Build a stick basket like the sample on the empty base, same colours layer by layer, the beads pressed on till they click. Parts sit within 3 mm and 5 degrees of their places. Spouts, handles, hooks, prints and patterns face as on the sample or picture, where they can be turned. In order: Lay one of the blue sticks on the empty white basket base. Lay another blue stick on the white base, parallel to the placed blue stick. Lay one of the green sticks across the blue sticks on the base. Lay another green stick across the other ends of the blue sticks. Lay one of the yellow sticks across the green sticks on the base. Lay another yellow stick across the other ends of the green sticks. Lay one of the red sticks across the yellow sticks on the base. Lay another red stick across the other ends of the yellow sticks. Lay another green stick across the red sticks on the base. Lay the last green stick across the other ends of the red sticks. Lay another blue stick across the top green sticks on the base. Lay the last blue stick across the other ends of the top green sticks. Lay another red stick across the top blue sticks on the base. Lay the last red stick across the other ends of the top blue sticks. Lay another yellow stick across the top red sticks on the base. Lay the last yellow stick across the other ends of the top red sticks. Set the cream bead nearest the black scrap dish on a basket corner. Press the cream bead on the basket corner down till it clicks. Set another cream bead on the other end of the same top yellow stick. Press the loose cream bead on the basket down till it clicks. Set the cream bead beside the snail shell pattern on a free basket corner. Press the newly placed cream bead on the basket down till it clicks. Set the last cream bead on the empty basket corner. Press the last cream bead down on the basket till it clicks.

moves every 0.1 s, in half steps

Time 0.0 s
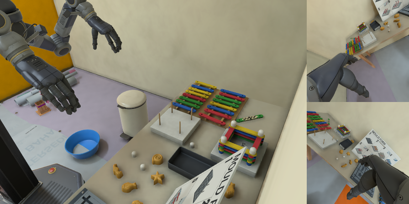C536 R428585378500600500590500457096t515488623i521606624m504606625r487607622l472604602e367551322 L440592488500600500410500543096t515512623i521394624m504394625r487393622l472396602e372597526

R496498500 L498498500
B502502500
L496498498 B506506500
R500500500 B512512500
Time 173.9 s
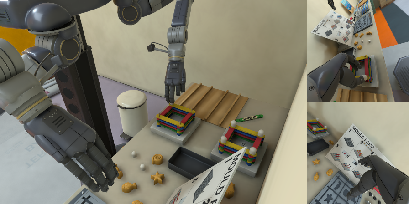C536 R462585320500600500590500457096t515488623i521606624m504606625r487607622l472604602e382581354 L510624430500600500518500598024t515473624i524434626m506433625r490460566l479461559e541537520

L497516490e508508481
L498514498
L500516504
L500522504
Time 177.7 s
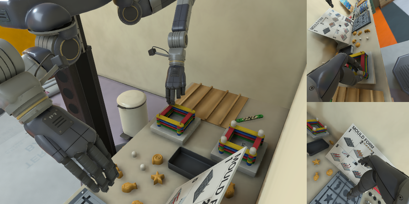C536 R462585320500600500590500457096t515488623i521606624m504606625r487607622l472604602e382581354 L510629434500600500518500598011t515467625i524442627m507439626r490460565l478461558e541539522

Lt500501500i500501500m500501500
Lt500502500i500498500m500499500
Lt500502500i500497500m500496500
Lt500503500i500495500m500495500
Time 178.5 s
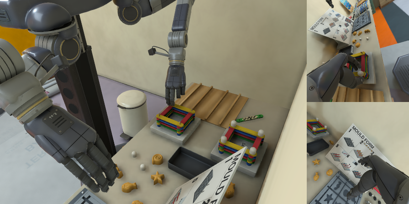C536 R462585320500600500590500457096t515488623i521606624m504606625r487607622l472604602e382581354 L510629434500600500518500598027t515474624i524432626m507431626r490460565l478461559e541539522

Li500501500
L498488502
L498466498
L490456479e500494494
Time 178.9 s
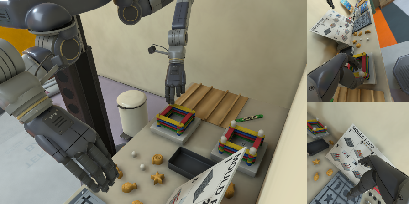C536 R462585320500600500590500457096t515488623i521606624m504606625r487607622l472604602e382581354 L510627434500600500518500598027t515474624i524432626m507432626r490460566l478461559e540536523

L476460450e511508459
L466474425e516508421
L461490413e514510399
L459498409e508516392
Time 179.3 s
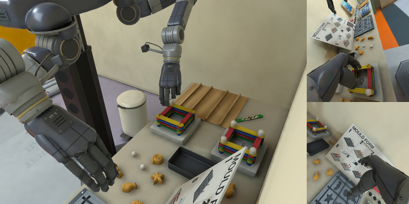C536 R462585320500600500590500457096t515488623i521606624m504606625r487607622l472604602e382581354 L503620419500600500519500598027t515474624i524433626m507432626r490460566l478461559e543538508

L457500408e500518394
L457502410e492520397
L459504412e484518400
L461514413
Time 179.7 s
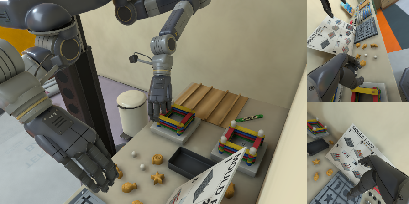C536 R462585320500600500590500457096t515488623i521606624m504606625r487607622l472604602e382581354 L494621398500600501519499598027t515474624i524433626m507432626r490460566l478461559e540542485

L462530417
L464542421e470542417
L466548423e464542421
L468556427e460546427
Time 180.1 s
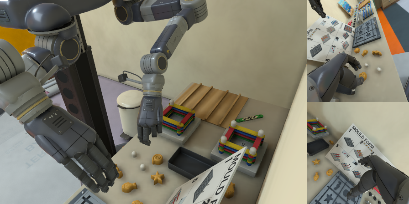C536 R462585320500600500590500457096t515488623i521606624m504606625r487607622l472604602e382580354 L486629380500600501518499598027t515474624i524433626m507432626r490460566l478461559e533551466

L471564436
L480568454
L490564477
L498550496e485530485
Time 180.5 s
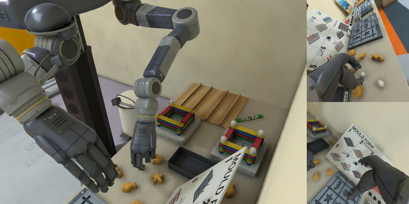C536 R462585320500600500590500457096t515488623i521606624m504606625r487607622l472604602e382581354 L481644369500600501519499598027t515474624i524433626m507432626r490460566l478461559e526562455

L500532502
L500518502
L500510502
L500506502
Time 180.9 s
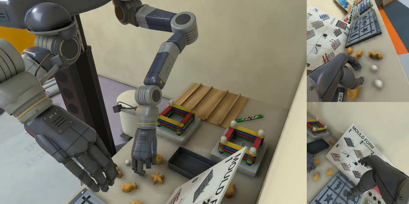C536 R462585320500600500590500457096t515488623i521606624m504606625r487607622l472604602e382580354 L481649369500600500519500598027t515474624i524433626m507432626r490460566l478461559e525565454

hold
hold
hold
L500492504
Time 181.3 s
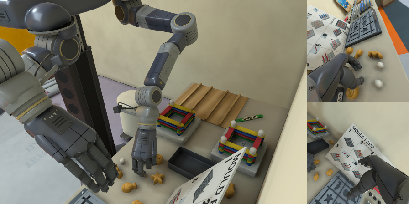C536 R462585320500600500590500457096t515488623i521606624m504606625r487607622l472604602e382581354 L481650369500600500519500598027t515474624i524433626m507432626r490460566l478461559e524565454

L500484504
L498478502
L498472502
L498466504500496500500
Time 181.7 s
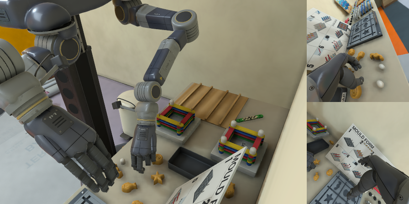C536 R462585320500600500590500457096t515488623i521606624m504606625r487607622l472604602e382581354 L481644369500600500518500598027t515474624i524433626m507432626r490460566l478461559e525563455

L493462508500490500500
L481468511500478500500e493472489
L469478516500466500500
L462488521500454498500
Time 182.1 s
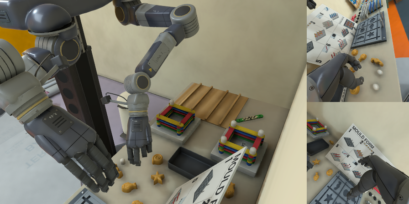C536 R462585320500600500590500457096t515488623i521606624m504606625r487607622l472604602e382581354 L476639371500600500498500600027t515474624i524433626m507432626r490460566l478461559e524558454

L460494521500444500500
L458498521500436500500e455514458
L458500521500434500500e444508451
L460500521498434500500e436514451
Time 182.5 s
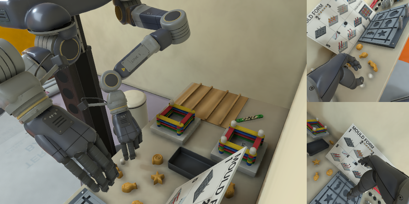C536 R462585320500600500590500457096t515488623i521606624m504606625r487607622l472604602e382580354 L467638376500600500453500588027t515474624i524433626m507432626r490460566l478461559e515560446

L464500519500434500500e435522457
L471498518500438500500e439516463
L475500514500444500500
L481500511500454500500
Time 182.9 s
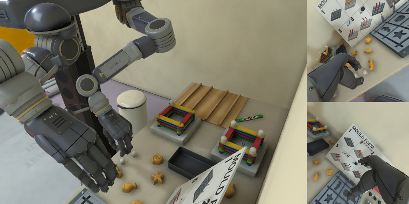C536 R462585320500600500590500457096t515488623i521606624m504606625r487607622l472604602e382581354 L461638379500600499419500559027t515474624i524433626m507432626r490460566l478461559e502564438

L487498509500464500500
L493500508502480500500
hold
L500498502500500498500
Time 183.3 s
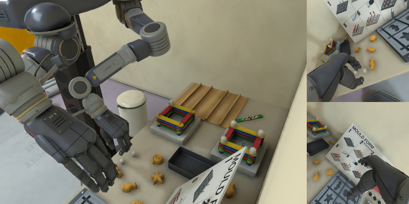C536 R462585320500600500590500457096t515488623i521606624m504606625r487607622l472604602e382580354 L460638379500600500412500548027t515474624i524433626m507432626r490460566l478461559e498566436

hold
hold
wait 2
L509514493
L517528483
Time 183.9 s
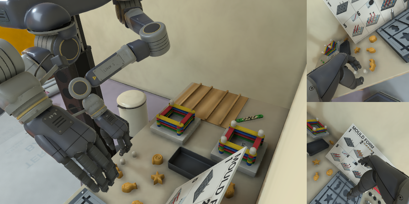C536 R462585320500600500590500457096t515488623i521606624m504606625r487607622l472604602e382580354 L461639378501600500412501548027t515474624i524433626m507432626r490460566l478461559e497566436

L513540487e492516499
L506544494
L502534498
L500522502
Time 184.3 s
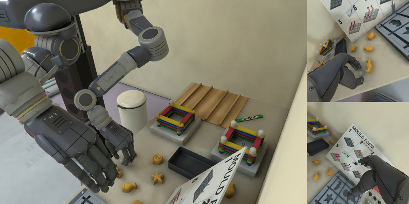C536 R462585320500600500590500457096t515488623i521606624m504606625r487607622l472604602e382580354 L463648376501600500412500548027t515474624i524433626m507432626r490460566l478461559e496570436

hold
L500502502
hold
hold
Lt500497501i500505500m500505500
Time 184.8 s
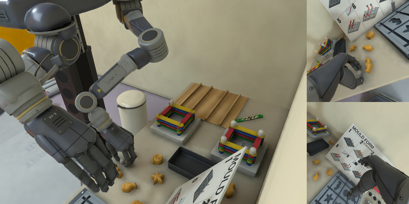C536 R462585320500600500590500457096t515488623i521606624m504606625r487607622l472604602e382580354 L463650376501600500412501548027t515474624i524433626m507432626r490460566l478461559e495571436

Lt500496501i500506500m500506500
Lt500496500i500506499m500506499
Lt500494500i500506500m500506500
Lt500494500i500505500m500505500
